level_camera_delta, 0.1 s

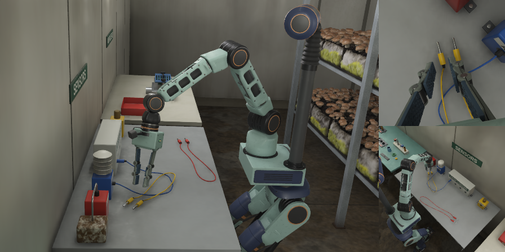R -130 705 1420, -11 97 -24, -91 0 41, 28. Base. Camera 802, 2 33 94, 100 -6 0

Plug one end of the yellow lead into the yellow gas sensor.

R500519499500500500501
